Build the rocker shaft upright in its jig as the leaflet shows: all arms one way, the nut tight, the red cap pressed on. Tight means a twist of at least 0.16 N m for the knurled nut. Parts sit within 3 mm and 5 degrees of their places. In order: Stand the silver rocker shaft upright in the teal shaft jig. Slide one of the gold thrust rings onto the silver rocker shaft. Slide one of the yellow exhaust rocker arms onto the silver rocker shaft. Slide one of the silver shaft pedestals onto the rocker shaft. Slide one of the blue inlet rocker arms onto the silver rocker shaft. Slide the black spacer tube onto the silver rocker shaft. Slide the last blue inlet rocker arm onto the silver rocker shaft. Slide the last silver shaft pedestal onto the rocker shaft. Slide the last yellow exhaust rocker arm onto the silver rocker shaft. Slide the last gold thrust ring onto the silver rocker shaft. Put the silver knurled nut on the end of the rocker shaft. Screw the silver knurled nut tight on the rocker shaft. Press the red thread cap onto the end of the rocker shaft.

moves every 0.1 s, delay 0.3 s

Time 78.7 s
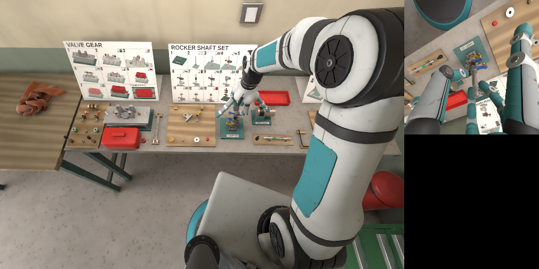C564 R540669368498600500486500599030t500477647i607465634m513518647r487519646l390464632e549539292

R457489510500506499500
R448498512500506500500
R447500512500506501500i502499498
R448504511500507501500
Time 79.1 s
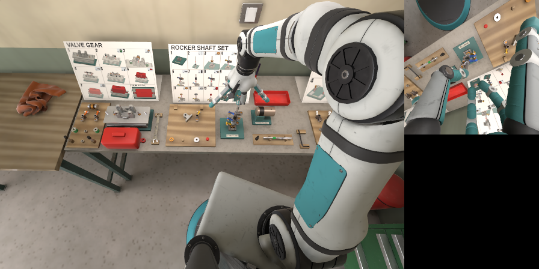C564 R532657370500600500489500599030t500477647i612464630m513518647r487519646l390464632e547537287

R449509511501507500500
R452519510501508500500i501500499
R457528509500509501500
R462536508500510501500
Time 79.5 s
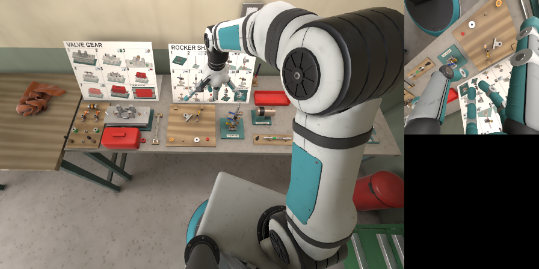C564 R508658376500600500500500600030t500477647i612463629m513518647r487519646l390464632e539541293

R466540507501510501500
R471545506501511501500
R476547505501511501500
R482548503501511501500
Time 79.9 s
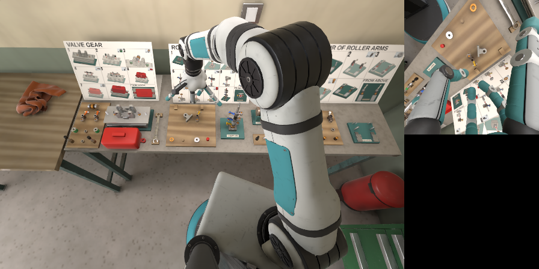C564 R488675380501600499516501599030t500477647i612464630m513519647r487519646l390464632e525555304

R487547502501511501500
R492538501501508501500
R497527500
R500513499501501501500
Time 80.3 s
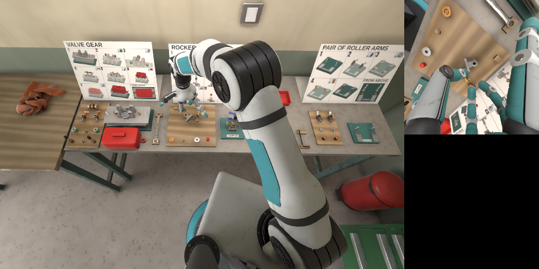C564 R479696383500600500533500594030t500477647i612464630m513519647r487519646l390464632e518570313

hold
R501499499500500500500
hold
hold
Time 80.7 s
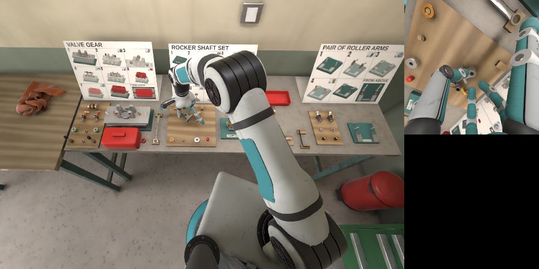C564 R477704383500600500536500593030t500477647i612464630m513519647r487519646l390464632e516574315

hold
R501509499
R501520500500498500500
R501524500
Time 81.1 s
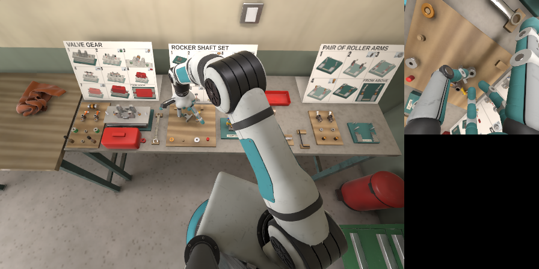C564 R478704383500600500536500593030t500477647i612464630m513519647r487519646l390464632e516575315

R501520500t500502500m499498500r501499500l497499497
R501511499t500506500m497495500r502496500
R501503499
Rt500506500m497495500r503496500
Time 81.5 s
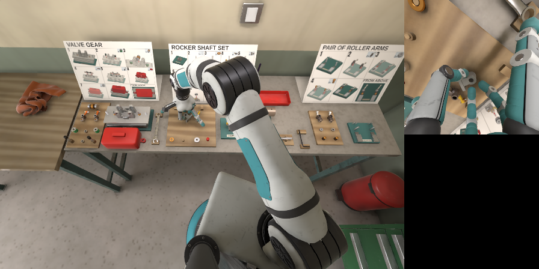C564 R478712383500600499534501594030t500477647i612464630m513519647r487519646l390464632e515580317

R500500499m498497500r503496500
R500500499t500503498i501500499m498498498r501499499l498499498
Rt500506496i499500501m497495496r503497497l500500499
Ri495502504r503497497l504501503
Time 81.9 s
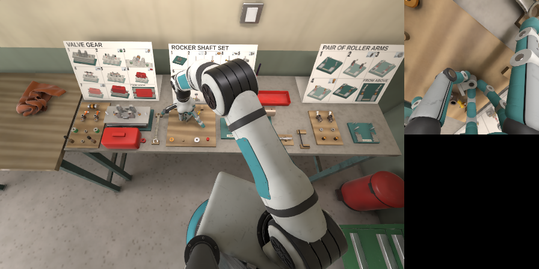C564 R478715384500600500534500594019t500483647i612464630m510514647r489515647l390464631e514582318

R501497498i493502506m497495497r503496497l506502505
R501486498t500507497i493502506l505502504
R501472499501498500500i494502505m496495497r503495497l503501502
R503459498501489500500t500507496i495502504l502501501
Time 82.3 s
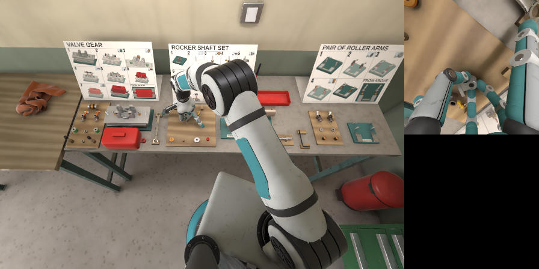C564 R478715383500600500534500594018t500484646i607465634m510513646r490514646l396466637e514582318

R507451497500478500500t500507496i496501503
R510448496499466500500t500508496m495494497r504495497
R513448496499458500500t500509495m495493496r504494496l497499498
R517449495500456500500r505493496
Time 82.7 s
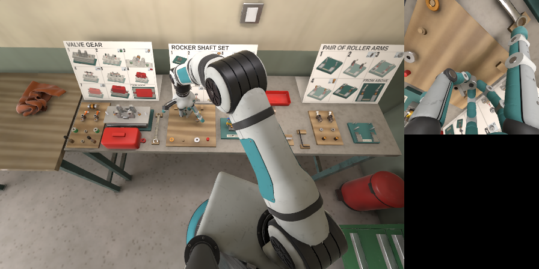C564 R479699383500600501517499599017t500484646i601467639m510513646r490514646l403469642e518571313

R522450493500456500500
R526452491500458499500
R530454491500459499500
R535458490500460499500
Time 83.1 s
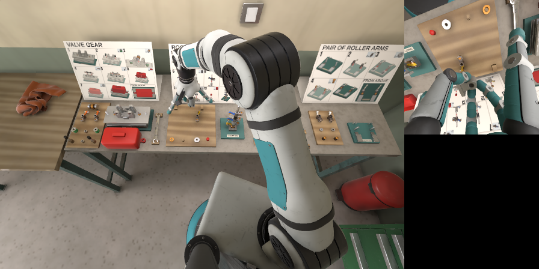C564 R486676381499600500453499588017t500485646i600467640m509513646r490514646l403469642e525556305

R539464488500461500500
R544474486499463500500
R550483485499465499500
R552492485500468499500
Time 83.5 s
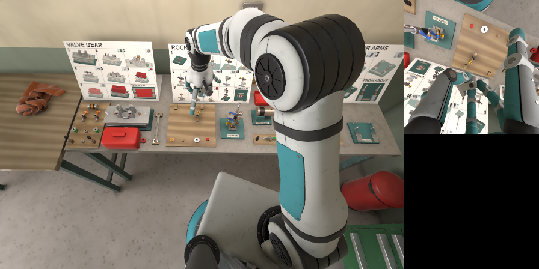C564 R499660378499600501414499551017t500485646i600467640m509513646r490514646l402468642e532546297

R552498484500471499500
R550500484500474499500
R544501486500477500500
R530506490500484500500
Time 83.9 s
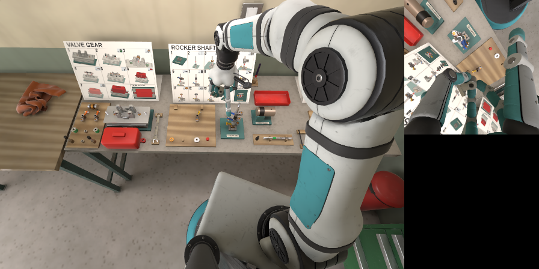C564 R521654372499600500400499502017t500485646i600467640m509513646r490514646l402468642e542538288

R517510495500491499500
R507507497500496499500
hold
hold
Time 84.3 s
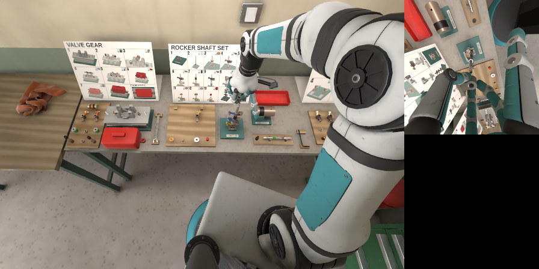C564 R537656367499600500404499472017t500485646i600467640m509513646r490514646l402468642e548535284

hold
hold
hold
R501504499500498500500
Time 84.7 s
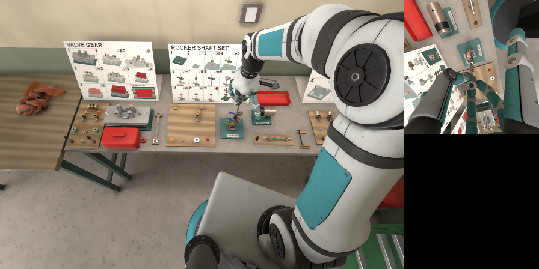C564 R538658367500600500405500470017t500485646i600467640m509513646r490514646l402468642e549535284

R502509499500496501500
R502512499
R501514498
R500519498
R500524499
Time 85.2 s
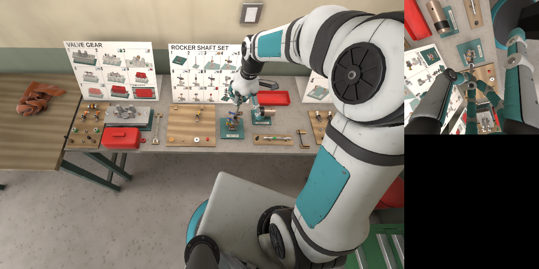C564 R538661367499600500406499467017t500485646i600467640m509513646r490514646l402468642e549537287

R501525499
R501522499
R501517498501500500500i499501500m495492495r505494496
R501512498t500506497m496494497r504495497l499499499
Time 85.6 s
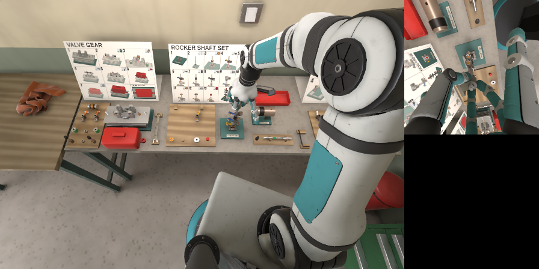C564 R538670367499600500406499467017t500485646i600467640m509513646r490514646l402468642e548540293

R500505499t500502499i501500500m499498499r501498499l499500500
Rt500499500i499500501m500501500r499500500
Rm500501500r499501500
R501498498i499500501m500501500
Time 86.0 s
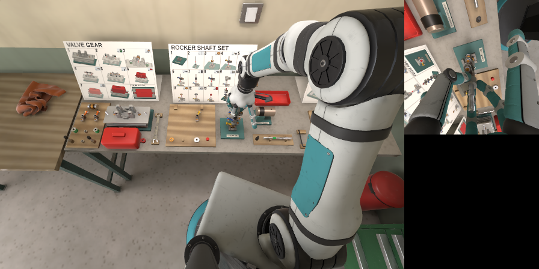C564 R538678367499600500406499467017t500484646i598468640m510513646r490514646l403468642e548542296

Rt500499500i501499499m501501500r500501500l501500501
Rt500497500m502503500r499502500
Rt500496500r498503500
Ri504499498m502503500l498499499
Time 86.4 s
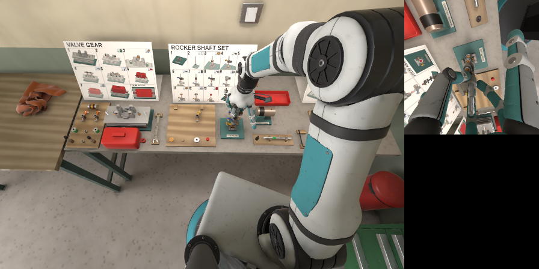C564 R538678367499600500406499467020t500483646i599468641m510515647r488515646l402468641e548542296

Rt500498500i505499497m502502500l492497494
Rt500498500i510497492l493498495
R501497499t500498500i508498494m502502500r499501500l490497492
R501486499t500497500i508498494m502502500r499502500l493498494
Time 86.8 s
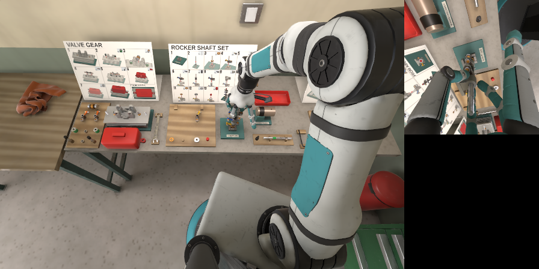C564 R538678367499600500406499467027t500479646i599467641m512517646r487518646l402468641e548542296

R500473499i507498494l495498496
R500463498i505498495l496498496
R499458499500502499500t500501500m499499500r500500501l492497493
R489466502500513499500t500501500i503499497m499500500
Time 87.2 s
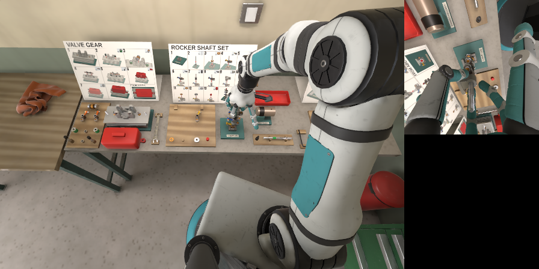C564 R538674367499600500406499467032t500476646i609465633m514519646r486519646l395466636e548540292

R477478506500526500500t500504499i502500498m498497499r502498499l495499495
R469490508500535500500t500501500i503499497m499499500r501499500l497499497
R465496509500540500500r501499500
R464501508500542501500t500499501r499500501
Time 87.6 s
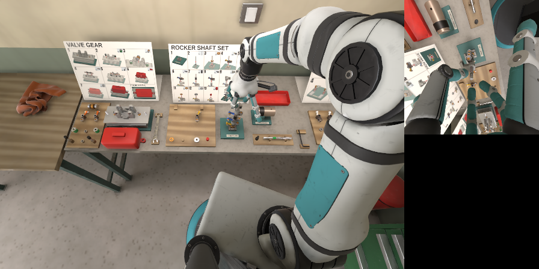C564 R534658368500600501402500481032t500476646i610464632m514519646r486520647l389464631e547536286

R466504508501543501500r500499500l499500499
R469509507501544501500
R472513506501546501500t500502499m499499499r501498499
R476518506501546501500t500506497i501500499m497496498r503496498l503501502
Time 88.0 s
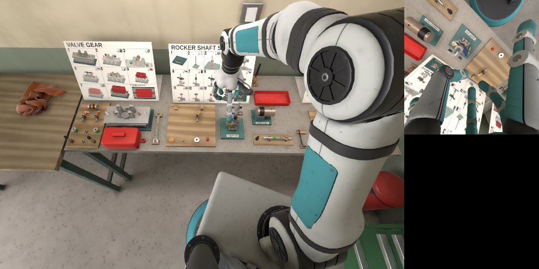C564 R519658372500600501409500541030t500477646i610464632m513518646r486519647l388463630e541539290

R479521505501546501500t500508496i498501502m496494497r505494497l506502505
R481524504501546501500i495502504l506502505
R483526503501546501500t500496503i497501502m502503502r499502502l502501502
R486527502501546501500t500494503i505499496m503504502r497504502l496499497
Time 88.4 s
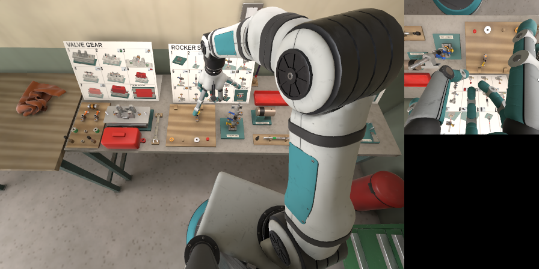C564 R508663375501600501449499586027t500479646i610464632m512517646r487517646l388464630e537543295

R487526502502546501500i508498493l495498496
R489527501502546502500t500498501i507498494m501501501l495498496
R491527501501546502500
R493527501501546502500
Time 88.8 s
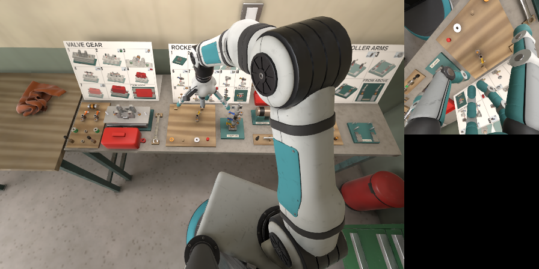C564 R500675377501600502518498598023t500480646i606466635m512516646r489516646l392465633e531550301

R494527501501546501500
R494526500502545501500
R495525500502542501500
R497523500501532502500
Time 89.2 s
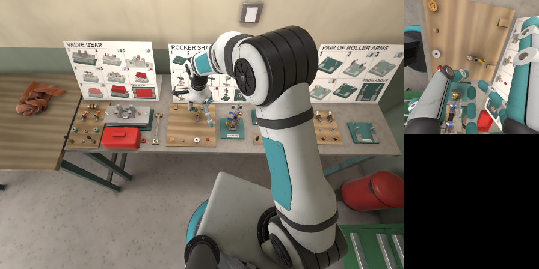C564 R496688378501600502578498563027t500478647i613464629m513517647r487518646l387463629e527557307

R498522499501519501500
R500515498501509500500
hold
hold
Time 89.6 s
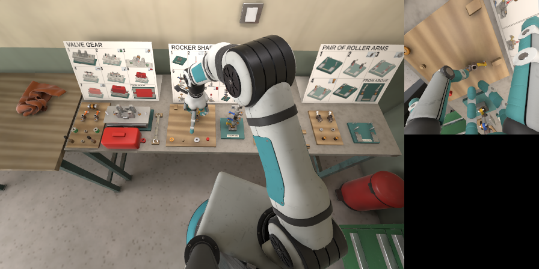C564 R493701379501600503600499503027t500478647i613464629m513517647r487518646l387463629e523566313

R500498499500500500500
hold
hold
R501499499
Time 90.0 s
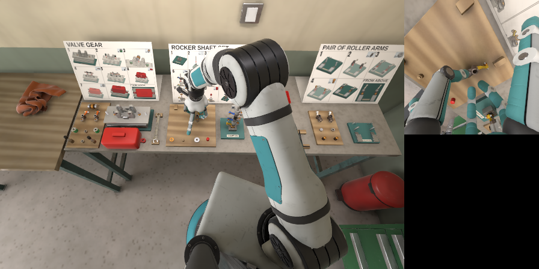C564 R493704379501600504600499499027t500478647i613464629m513517647r487518646l387463629e522567313

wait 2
R501506499
R501517500
R502523500
R501522499t500501500
